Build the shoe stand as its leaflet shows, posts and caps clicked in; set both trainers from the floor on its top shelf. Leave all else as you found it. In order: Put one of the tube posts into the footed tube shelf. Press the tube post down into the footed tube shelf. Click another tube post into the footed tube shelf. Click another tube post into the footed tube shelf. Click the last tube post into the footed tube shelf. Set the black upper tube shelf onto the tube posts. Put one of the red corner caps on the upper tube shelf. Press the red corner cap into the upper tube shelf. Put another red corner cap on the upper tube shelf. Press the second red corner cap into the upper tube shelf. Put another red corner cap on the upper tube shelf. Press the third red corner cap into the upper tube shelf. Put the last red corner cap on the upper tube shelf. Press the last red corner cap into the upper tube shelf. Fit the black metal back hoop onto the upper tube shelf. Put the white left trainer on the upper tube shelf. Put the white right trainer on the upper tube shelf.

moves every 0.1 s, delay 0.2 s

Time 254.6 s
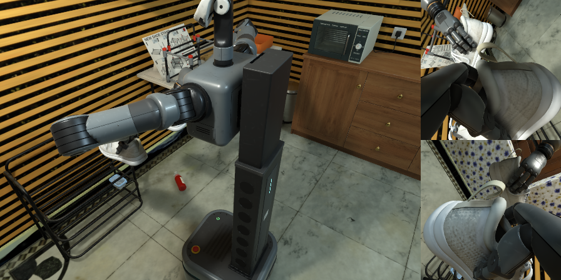C537 R443691566466592521447500415072t517505625i528595626m506593625r483592621e542601603 L404690501466591522447500415070t517504624i527416625m506419625r485421621e415601395

Ri503495501m498483499
Ri502495501m498482499r500503500
Ri502495501m498482499
Ri502495501m498482499
R500496499t502532497i502495501m498483499r500496500 L501496500
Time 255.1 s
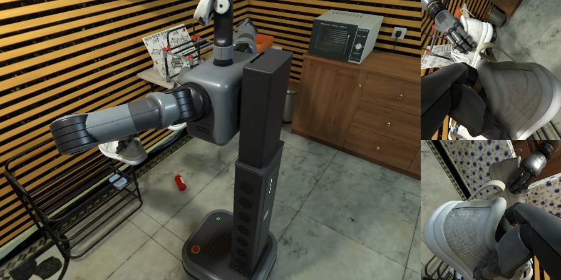C537 R443690566466592521447499415072t517505625i528595626m506593626r483591621e542600603 L404690501466591522447500415070t517504624i527416625m506419625r485421621e415600395

R500492499i502495501m498483499e500493500 L501492500e501493499
R501487500i502495501m498483499e500488500 L501487499e500488499
R501483500i502495501m498482499r500503500e501484500 L501483499e500484499
R501480500i502495501m498483499e500480500 L500480499e500481500
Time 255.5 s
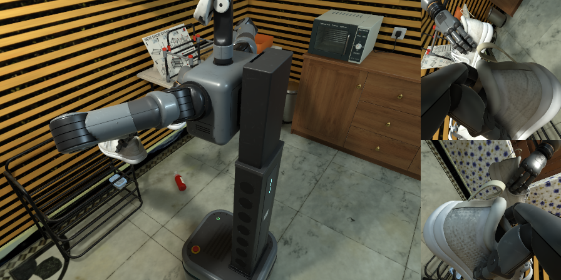C537 R443688566466592521447499415072t517505625i528595626m506592626r484590621e542599603 L404688502466591522447500415070t517504624i527416625m506419625r485421621e415599395

R501476500i502495501m498483499e500477500 L500477500e500477500
R500472500i502495501m498483499r500496500e502475499 L500473500e501474499
R501474499i502495501m498483499r500496500e502477499 L501473500e502476498
R501479499i502495501m498483499e501481500 L501478499e501481499
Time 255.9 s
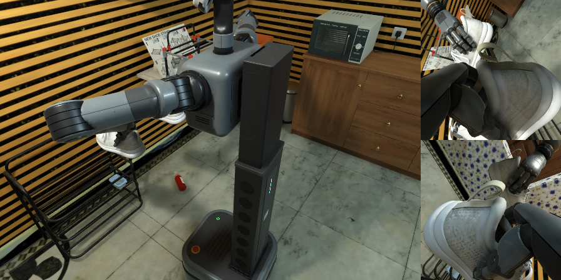C537 R443679566466592521447499415072t517505625i528595626m506593626r483592621e542590603 L404679501466591522447500415070t517504624i527416625m506419625r485421621e415591395

R501479500i502495501m498483499r500503500e500480500 L500478499e501480499
R500478500i502495501m498483499e500478500 L500478500e500478500
R500478500i502495501m498483499r500502500e500479500 L500479500e500479500
R501479499i503495501m498483499r500496500e500480500 L501479500e500480500
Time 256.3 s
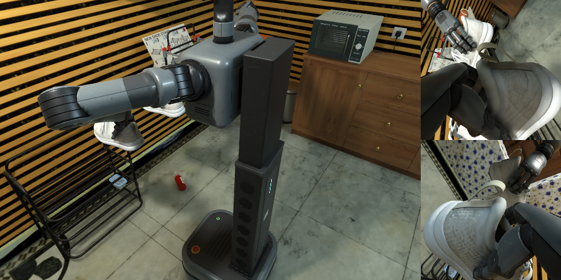C537 R443669566466592521447499415072t517505625i528595626m506593626r483591622e542581603 L404669501466591522447500415070t517504624i527416625m506419625r485421621e415581395

R501478500i503495501m498483499e501479500 L501477499e501478499
R501478500i503495501m498483499r500497500e501479500 L501478499e501479499
R500477500i502495501m498483499r500504500e501479500 L500478500e500479499
R500477499i502495501m498483499e500478500 L500477500e500478500
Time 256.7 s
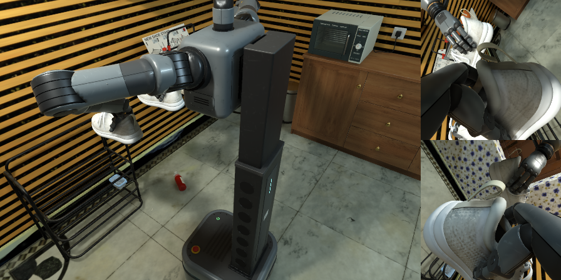C537 R443660566466592521447499415072t517505625i528595626m506592626r484590621e542571603 L404660501466591522447500415070t517504624i527416625m506419625r485421621e415572395

R500477500i503495501m498483499r500501500e500478500 L501477500e501477499
R501480500i503495501m498483499r500496500e501481500 L501480499e501481499
R502480499i503495501m498483499e501481500 L500480499e500481499
R501477499i503495501m498483499e500478500 L500477500e500478500
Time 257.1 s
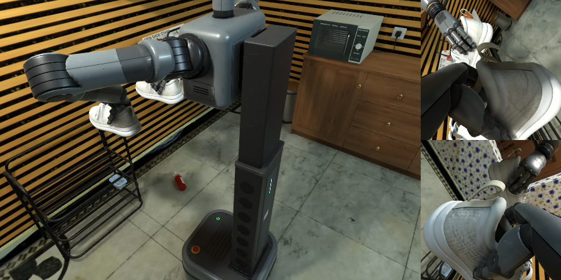C537 R443651566466592521447499415072t517505625i528595626m506593626r483592622e542562603 L404651502466591522447500415070t517504624i527416625m506419625r485421621e415562395

R500476500i502495501m498483499r500503500e500477500 L501476500e500477500
R500476500i502495501m498483499e500477500 L501477499e501477499
R501478500i503495501m498483499r500501500e501479500 L501478499e501479499
R501477499i503495501m498483499r500496500e501479500 L501477500e501478499
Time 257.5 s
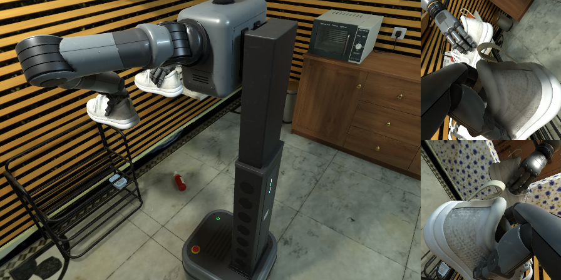C537 R443642566466592521447499415072t517505625i528595626m506593626r483591622e542553603 L404641501466591522447500415070t517504624i527416625m506419625r485421621e415553395

R501478500i503495501m498483499e501479500 L501478500e500479500
R501478500i503495501m498483499r500499500e500479500 L500478500e500479500
R501479500i503495501m498483499r500503499e500479500 L500478500e500478500
R500480499i503495501m498483499e500481500 L501480499e500480500
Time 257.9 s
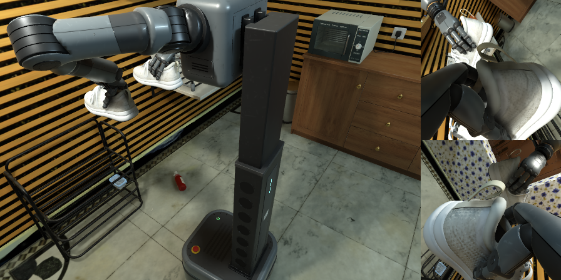C537 R443632566466592521447500415072t517505625i528595626m506592626r484590622e542543603 L404632501466591522447500415070t517504624i527416625m506419625r485421621e415544395

R500483499i503495501m498483499e499483500 L501483499e500483500
R501488500i503495501m498483499e499487500 L500488500e499488500
R501492500i503495501m498483499r500499500 L500493500e499493501
Ri503495501m498483499 Le500497500
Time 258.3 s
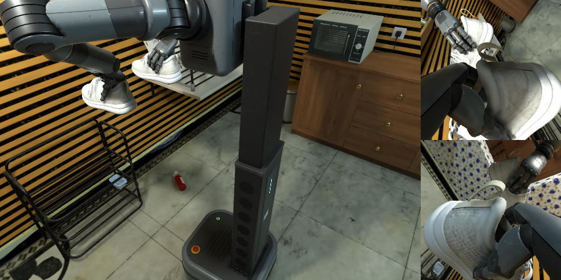C537 R443625566466592521447500415072t517505625i528595626m506593626r483593621e542535603 L404624501466591522447500415070t517504624i527416625m506419625r485421621e415535395

Ri503495501m498483499
Ri503495501m498483499r500501500
Ri503495501m498483499 L501497499
Ri503495501m498483499
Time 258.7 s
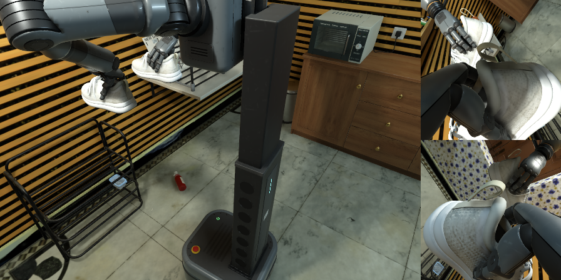C537 R443624566466592521447499415072t517505625i528595626m506593626r483592621e542533603 L404624502466591522447500415070t517504624i527416625m506419625r485421621e415534395

Ri503495501m498483499r500499500 B500500499
Ri503495501m498483499 B500500495
Ri503495501m498483499 B499500487
Ri503495501m498483499r500501500 B498500478
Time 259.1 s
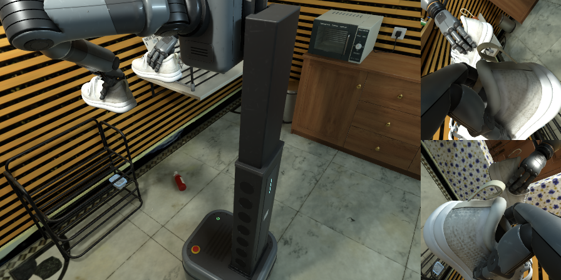C537 R443624566466592521447499415072t517505625i528595626m506593626r483592621e542533603 L404624501466591522447500415070t517504624i527416625m506419625r485421621e415533395

Ri503495501m498483499 L502498501 B498500471
Ri503495501m498483499 B498500465
Ri503495501m498483499r500499500 B497500459
R502499500i503495501m498483499 B496500452
